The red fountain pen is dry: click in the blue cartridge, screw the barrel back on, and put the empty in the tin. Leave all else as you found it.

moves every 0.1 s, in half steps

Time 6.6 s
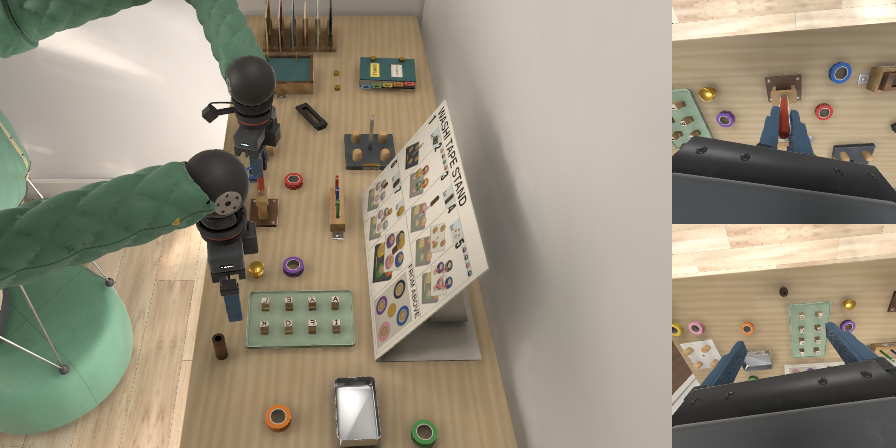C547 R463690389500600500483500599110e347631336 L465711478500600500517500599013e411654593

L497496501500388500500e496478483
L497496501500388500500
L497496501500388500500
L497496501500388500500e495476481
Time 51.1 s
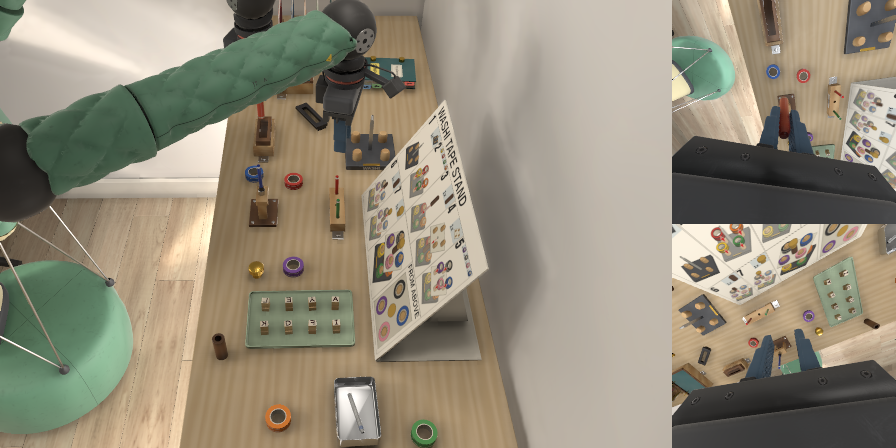C547 R506672453500600500478500402030e400624384 L465681499500600500592500460013e380602591

R510496497 L497490419500560500500
L496492423498556499500
L497498437498548499500
L497508454500534500500
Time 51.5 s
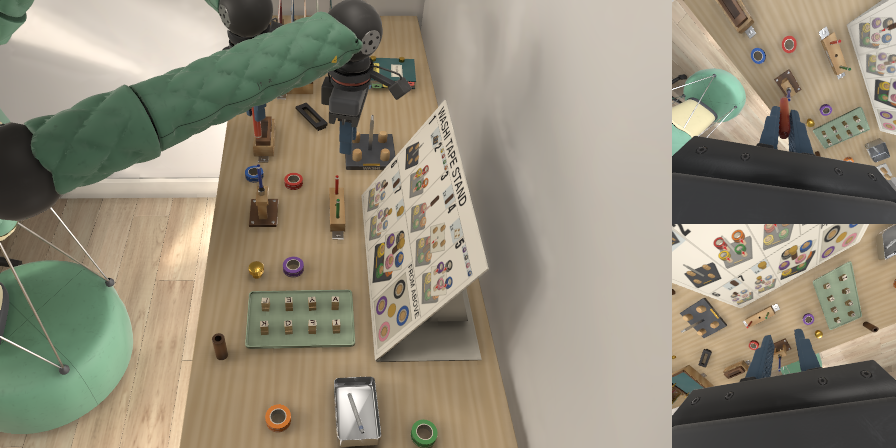C547 R508672453500600500478500402030e401624384 L465681483500600500568500427013e387608582

L497520469500522500500
L498530484498512499500
L497530497
L497520501
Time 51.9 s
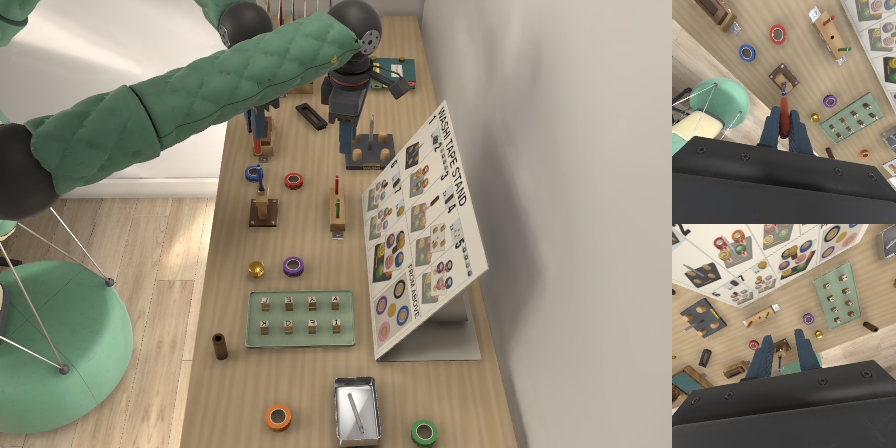C547 R508672453500600500478500402030e400624384 L465687478500600500559500419013e391612580

L497508501
hold
hold
hold
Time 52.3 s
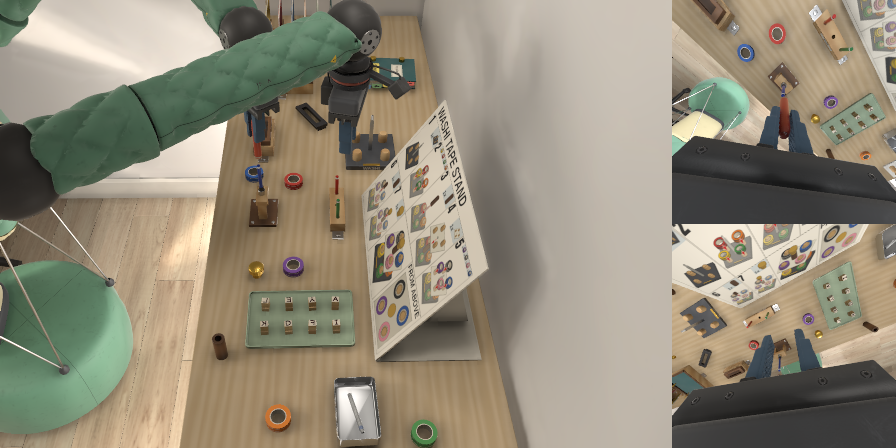C547 R508671453500600500478500402030e400624384 L465688478500600500559500419013e391612580

R497498501
hold
hold
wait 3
L497506503e510512487
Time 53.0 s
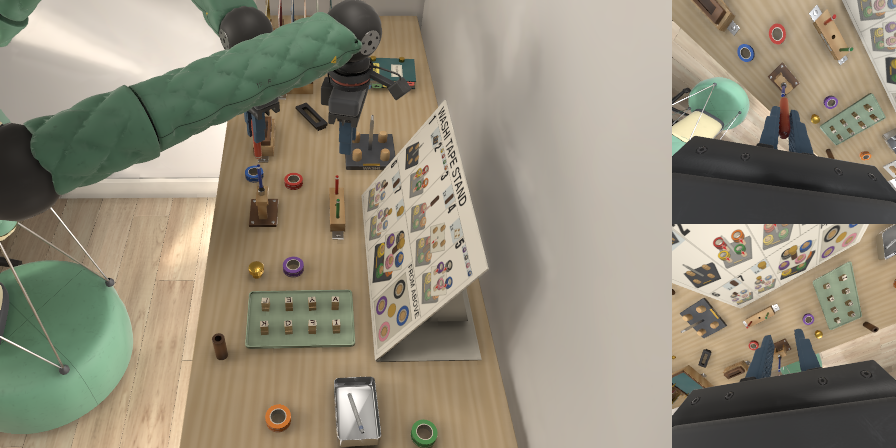C547 R508672453500600500478500402030e400624384 L465688478500600500559500419013e391612580

L495518502
L495524502
L497526503
L499520504
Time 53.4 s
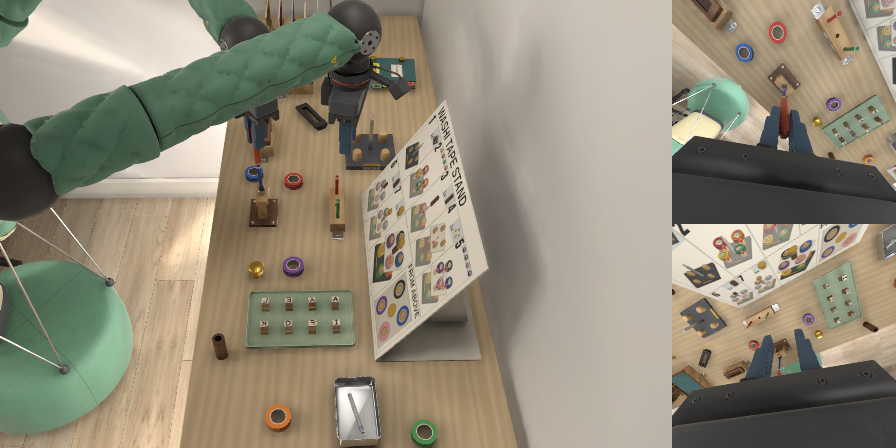C547 R508672453500600500478500402030e400624384 L465693478500600500559500419013e391613580

L497514503
hold
hold
L497496501
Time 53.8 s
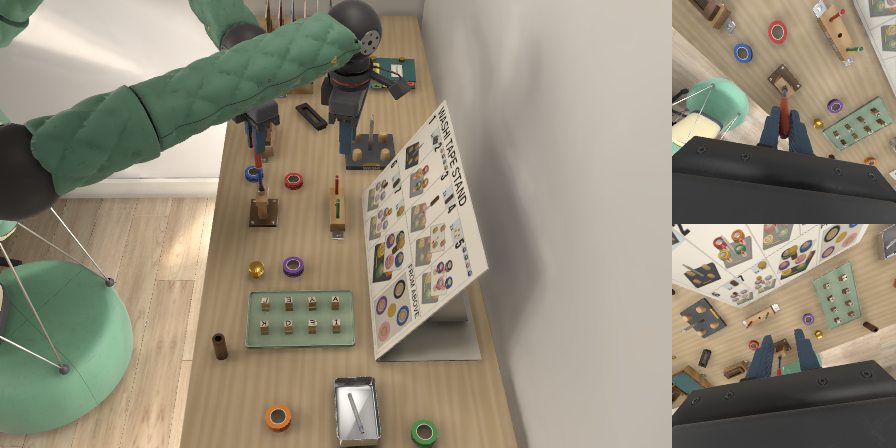C547 R508672453500600500478500402030e400624384 L464696478500600500559500419013e392614580

hold
L497498501
L497504501
L497514501
L497528501
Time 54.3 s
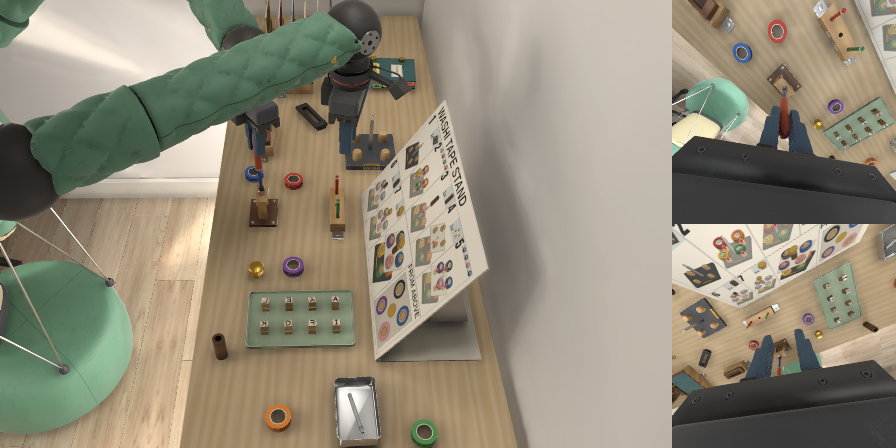C547 R508672453500600500478500402030e400624384 L465697478500600500559500419013e393614580

L497538501
L499540502
L499534502
L497524501
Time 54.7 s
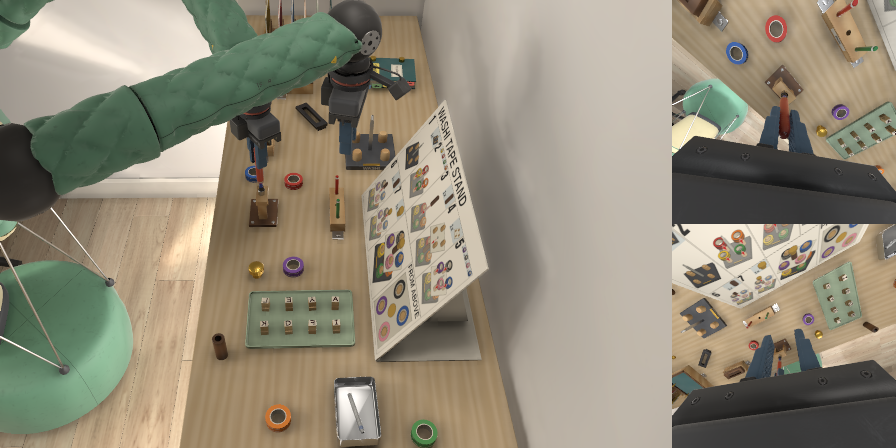C547 R508672453500600500478500402030e400624384 L465706478500600500559500419013e395618580

L497512501501494498500
L497506501500454500500
L496506500500412500500
L497504501500392500500e483472450
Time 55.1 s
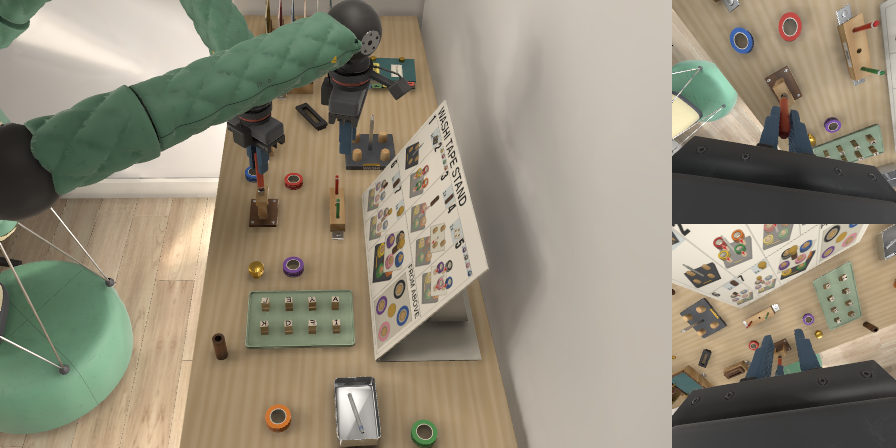C547 R508672453500600500478500402030e400624384 L465709478500600500582500443013e393615576

L497500501500388500500
L497500503500386500500
L497498503500394500500
L497498501500408500500
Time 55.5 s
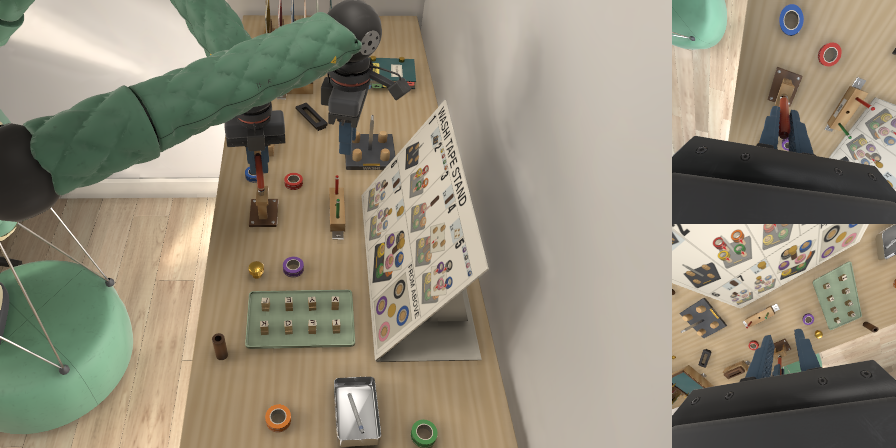C547 R508672452500600500478500402030e400624384 L465710478500600500599500512013e386605566

L497496501500426500500
L496498500500438500500e474478425
L497496501500450500500e460472400
L497494501500476500500e479490429
